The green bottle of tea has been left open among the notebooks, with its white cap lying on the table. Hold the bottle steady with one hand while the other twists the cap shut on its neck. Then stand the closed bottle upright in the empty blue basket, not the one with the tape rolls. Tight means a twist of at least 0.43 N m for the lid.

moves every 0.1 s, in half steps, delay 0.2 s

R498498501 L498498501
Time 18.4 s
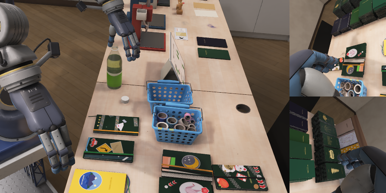C538 R465608347500600500567500426080t513490603i518589604m503590605r489590602e369549386 L489625462500600500433500574080t513510603i518411604m503411605r489410602e415549437

hold
Li501500500r500509501
Lm501500500r500536496
Li502500500m502500500r502554473
Lr502544457
Lr502521462
Lr501504480
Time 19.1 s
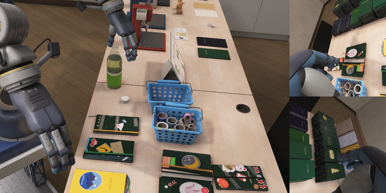C538 R465608347500600500567500426080t513490603i518589604m503590605r489590602e369549386 L489625462500600500433500574080t513510603i519411604m504411605r489446597e415549437

hold
Lr500500496
R499494503 L498494501r500499497
R499482503e500484500 L498482501e500484500
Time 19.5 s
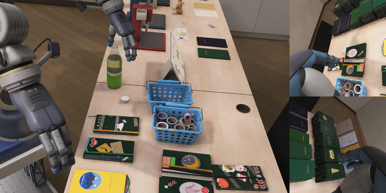C538 R465608347500600500567500426080t513490603i518589604m503590605r489590602e369549386 L489625462500600500433500574080t513511603i520411604m505411605r492467559e415549437

R498472501e500470500 L499472503e503470501
R496472501e500470500 L499474503r500500499e503470501
L498488501
R498496501
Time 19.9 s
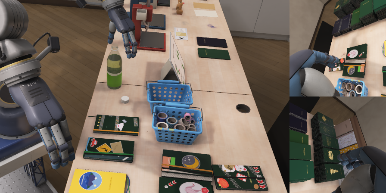C538 R466604347500600500567500426080t513490603i518589604m503590605r489590602e369546386 L489621462500600500433500575080t513511603i520411604m505411605r492466556e415546436

hold
hold
hold
hold
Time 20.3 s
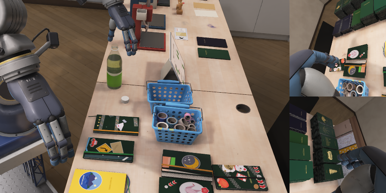C538 R465603347500600500567500426080t513490603i518589604m503590605r489590602e369544386 L489620462500600500433500574080t513511603i520411604m505411605r492466555e415544437

L497500503500498500500
L497502503499496503500
L497504503498494507500
L495508504498492511500
L496510506496488514500
L494514508497484516500
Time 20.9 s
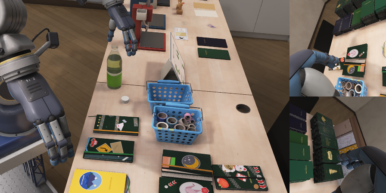C538 R465603347500600500567500426080t513490603i518589604m503590605r489590602e369544386 L489621462496600499431498572080t513511603i520411604m505411605r492466555e416544437

L494516508498482518500
L493518509497480520500
L493520511497476522500
L494522513498472524500
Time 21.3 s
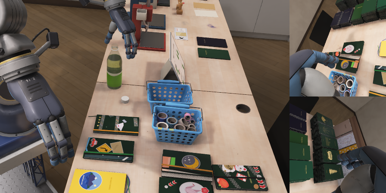C538 R465603347500600500567500426080t513490603i518589604m503590605r489590602e369544386 L487624464485599496424491565080t513511603i520411604m505411605r492466555e418544438

L494524513499470526500
L494526513499468528500
L492528513499466528500
L493528515502462529500
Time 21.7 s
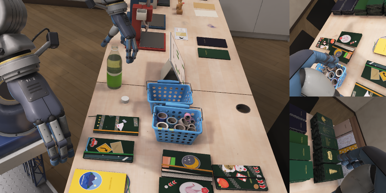C538 R465603347500600500567500426080t513490603i518589604m503590605r489590602e369544386 L486629466469594490416477548080t513511603i520411604m505411605r492466555e422545440

L493530517502460531500
L494532519504458530500
L494532519507456532500
L496534518509454531500
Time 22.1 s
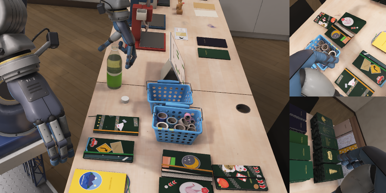C538 R465603347500600500567500426080t513490603i518589604m503590605r489590602e369544386 L484635468453586479413457524080t513511603i520411604m505411605r492466555e428546443

L497536520511452530500
L497536522514452527500
L498536524516452526500e532510514
L499538526517450526500e533512516
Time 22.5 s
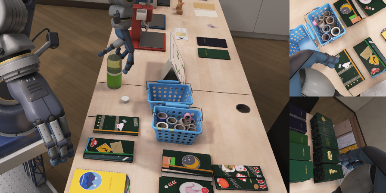C538 R465603347500600500567500426080t513490603i518589604m503590605r489590602e369544386 L483642472443575466423437491080t513511603i520411604m505411605r492466555e436548446

L499538526519450525500e533514516
L499538526522450522500e534514511
L500538530526450519500e536514511
L502540529527450516500e536518511
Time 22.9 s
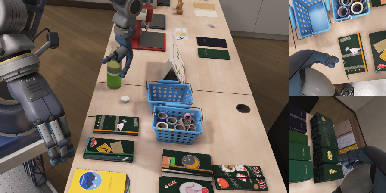C538 R465603347500600500567500426080t513490603i518589604m503590605r489590602e369544386 L483651477444569454446428457080t513511603i520411604m505411605r492466555e443550449

L502540529527452516500e536520511
L502538531528454513500e535520509
L503536533529456509500e534518507
L503536533530456506500e532518508
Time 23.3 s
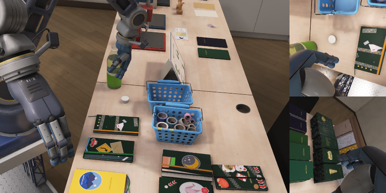C538 R465603347500600500567500426080t513490603i518589604m503590605r489590602e369544386 L484660483453571448477434429080t513511603i520411604m505411605r492466555e451554452

L502536531532458506500e532520508
L502534531531460504500e532520506
L504532530530462500500e529520505
L504530530529464498500e529520505
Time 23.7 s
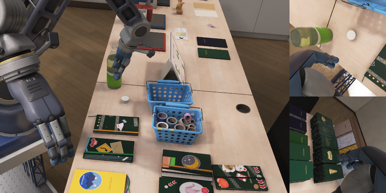C538 R465603347500600500567500426080t513490603i518589604m503590605r489590602e369544386 L485668490464580452507451413080t513511603i520411604m505411605r492466555e459559453

L504528528529468498500e527522503
L503526527528470496500e527520503
L505526526528472494500e525520504
L505524526525474493500e524520502
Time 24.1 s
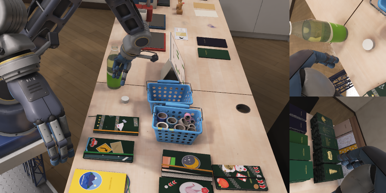C538 R465603347500600500567500426080t513490603i518589604m503590605r489590602e369544386 L487676497476590463531471410080t513511603i520411604m505411605r492466555e465563455

L505522521523476494500e522520501
L505518520523478492500e520518502
L505518520521480493500e518516502
L502516518519482493500e518516502
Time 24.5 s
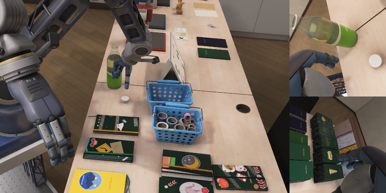C538 R466603347500600500567500426080t513490603i518589604m503590605r489590602e369544386 L489682503486596477548486413080t513511603i520411604m505411605r492466555e470568455

L503514516516484492500e515514501
L502512512514486493500e513512500
L501510510513488493500e511512500
L501508510511490494500e510510499
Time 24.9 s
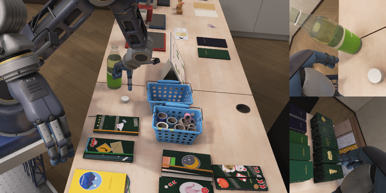C538 R466603347500600500567500426080t513490603i518589604m503590605r489590602e369544386 L490685507494599490559496419080t513511603i520411604m505411605r492466555e474571456

L501506508509492495500e508508499
L500504506507494495500
L499504504503496497500
L499502503502498499500
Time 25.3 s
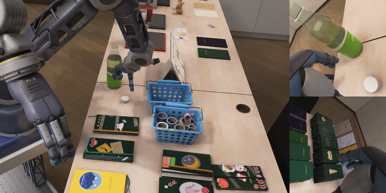C538 R466603347500600500567500426080t513490603i518589604m503590605r489590602e369544386 L491688509499600498565499424080t513511603i520411604m505411605r492466555e476573456

hold
hold
hold
hold
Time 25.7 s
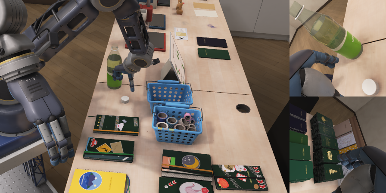C538 R466603347500600500567500426080t513490603i518589604m503590605r489590602e369544386 L491688510500600500567500425080t513511603i520411604m505411605r492466555e477574455

L496498501
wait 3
R508506512499494498500 L499508503t500491501i500512501m500509500
R521514522501488497500 L501520502t500488501i500515501m500512500
R524518526501486497500 L503530503t500487501i500513500m500512500
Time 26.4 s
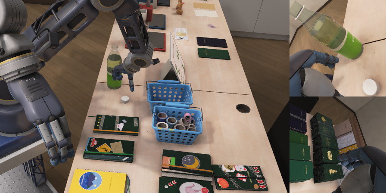C538 R466603347500600500567500426080t513490603i518589604m503590605r489590602e369544386 L491688510500600500567500425080t513511603i520411604m505411605r492466555e477574455

R524518526501486497500 L503536503t500488500i500511500m500512500
R531522534503482497500 L503540503t500489500i500505500m500512500
R536528542503478497500 L503538503t500495500i500505500m500505500e519530512
R537532551505476496500 L501534504t500495500i500503500m500505500
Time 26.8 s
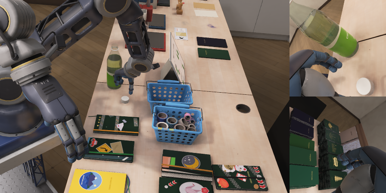C538 R471607352501600501574499432080t513490603i518589604m503590605r489590602e372544386 L492695510500600500567500425058t513496605i520428605m505425605r492466555e481579456

R537534557506474498500 L501530502i500502500m500501500
R536536560505474496500 L500528500t500492499i500504499m500504499r500500498
R535536562507476495500 L498524501t500498500i500502500m500502500r500500501
R530536566507476495500 L498518501t500501500i501500500m500501500r500500501
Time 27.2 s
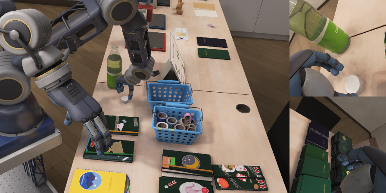C538 R480614363503600505585500447080t513490603i518589604m503590605r489590602e378545386 L493703511500600500567500425044t513489605i520433605m505432605r492466555e485585458

R526534567509476495500 L498514501t500497500i500504500m500504500r500500501
R522534569509478497500 L498512501i500505500m500505500
R518532568509480497500 L498508501m500505500
R513530567509482497500 L498504501t500496500i500504500m500505500
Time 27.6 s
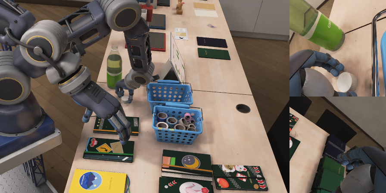C538 R488623379505599512594500465080t513490603i518589604m503590605r489590602e386547385 L493708511500600500567500425037t513485604i520436605m505436605r492466556e488589458

R510526560509484497500 Lt500496500i500504500m500505500
R506520549508488497500 Li500504500m500505500
R502514537506492498500 Lt499500500i499500500m501500500
R501512532506494500500 Lt500494499i500502500m500502499r500500499
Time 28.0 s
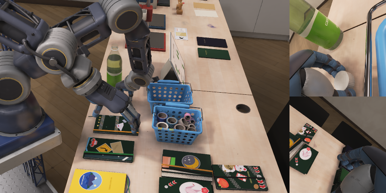C538 R491629391505598518597500477080t513490603i518589604m503590605r489590602e390548385 L493709511500600500567500425029t513482604i520440605m505441605r492466556e488590458

R501510527504494501500 Lt501488497i499504499m500504498r500500497
R500506517502496499500 Lt502485497i500506499m499506498
hold
Lt501486497i499508498m500508498r500500498
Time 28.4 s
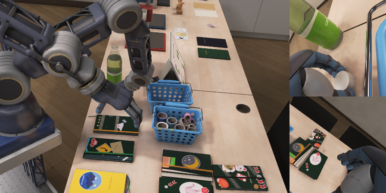C538 R492632398504597522598500482080t513490603i518589604m503590605r489590602e392549385 L493709511500600500567500425027t513481604i520441605m505442605r492466554e488590458

Lr500500498
Lr500500498
Lr500500498
R496496501
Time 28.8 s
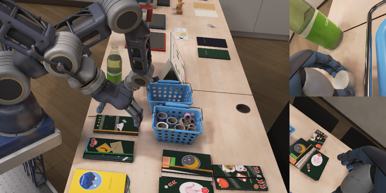C538 R492633399504597523598500483080t513490603i518589604m503590605r489590602e393549385 L493709511500600500567500425026t513480604i520441605m505442605r492466551e488590458

R494496502 Lr500500498
hold
hold
Lr500499499
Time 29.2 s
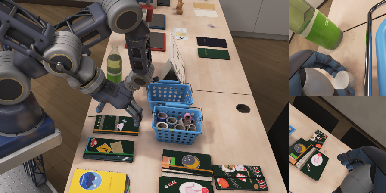C538 R492632399504597523598500482080t513490603i518589604m503590605r489590602e392549385 L493709511500600500567500425026t513480604i520441605m505442605r492466549e488590458

hold
R498502513502498499500 L498486501
R499512534506494498500 L498466501
R500522555510488499500 L498438501r500499499
R501530574516486498500 L498410501e452432496
R499536594520484497500 L499390503500492500500e440424498
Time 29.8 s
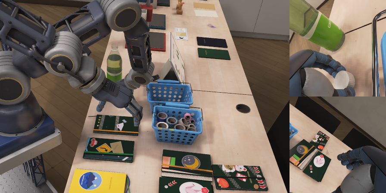C538 R492634403504597524599500485080t513490603i518589604m503590605r489590602e393549385 L493706511500600500567500425026t513480604i520441605m505442605r492465548e487587458

R495542608523484498500 L497380503500478500500e437428497
R493546613525484500500 L496376506500460500500e442442499
R489546614529484498500 L494374508500438500500
R489544614532486499500 L490380514500422500500
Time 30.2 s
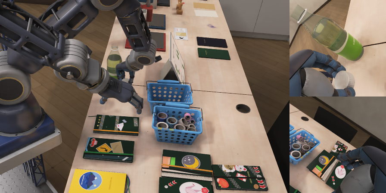C538 R492642423501592538600500496080t513490603i518589604m503590605r489590602e402553381 L493683511500600500572500431026t513480604i520441605m505442605r492464547e475572457

R489544614532488501500 L485388524500414500500
R487546615535488503500 L478410540498410501500
R485548613537490504500 L467442558498408501500e500528566
R487548613539490503500 L460470573500410500500e499542583
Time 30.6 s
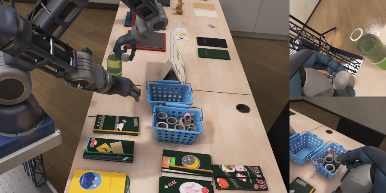C538 R490652448496582558600500507080t513490603i518589604m503590605r489590602e419564375 L491657514500600501598500479026t513480604i520441605m505442605r492464547e467566459

R487550613540490505500 L454490582500414500500
R488552610542490506500 L460502573500428500500
R490552611542492506500 L469504556500448500500
R490552610541492509500 L480502533500470500500
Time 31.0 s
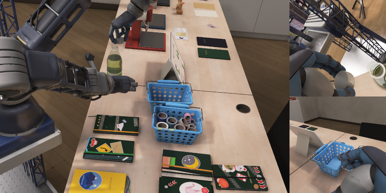C538 R488662474488562578599500515080t513490603i518589604m503590605r489590602e440590371 L484649529500600500589500545026t513480604i520441605m505442605r492464547e467575475

R490552610541492509500 L489500512499488498500
R492550604536494506500e515678554
R490546597530496506500e499644568 L498498501500500500500
R487536583521496505500e489610565
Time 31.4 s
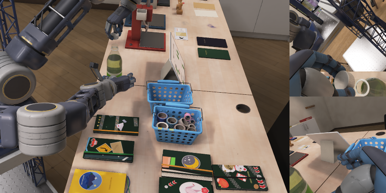C538 R486672498480534592598500521080t513490603i518589604m503590605r489590602e452630376 L480650537500600500575500567026t513480604i520441605m505442605r492464547e466581483

R487526560511498502500
R491514535504500501500
R495504515
hold
